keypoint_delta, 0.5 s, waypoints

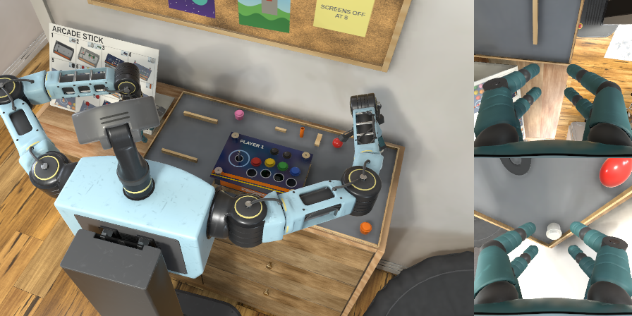R 408 1139 891, 31 94 14, -36 -2 93, 43, tips 18 -30 131, 19 30 131, -19 30 131, -19 -30 131. L -307 1066 889, 0 100 0, -26 0 -96, 34, tips 18 25 131, 19 -25 131, -19 -25 131, -19 25 131. Base. Camera 1227, -1 81 59, 100 1 0

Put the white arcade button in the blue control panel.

R551518516528490516510492518t500500500i500501500m500500500r500500500 L500500500500500500500500500i500500500m500500500r500500500 B500500500
